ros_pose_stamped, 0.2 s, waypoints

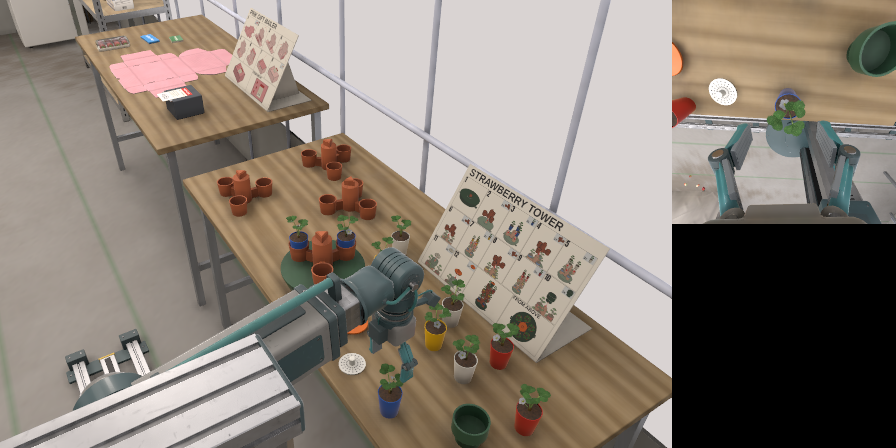R 106 -476 846, 1 0 -100, -99 -11 -1, 78. Base. Camera -490 -14 1729, 70 -40 -59, -51 -86 -2
pose: {position: {x: 0.1059, y: -0.4760, z: 0.8462}, orientation: {x: -0.744, y: 0.668, z: -0.002, w: 0.003}}
gripper: {position: 0.0776}
base: {forward: 0.0000, left: 0.0000, turn_left: 0.000}

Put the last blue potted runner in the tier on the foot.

pose: {position: {x: 0.0962, y: -0.4727, z: 0.8382}, orientation: {x: -0.748, y: 0.663, z: 0.001, w: -0.001}}
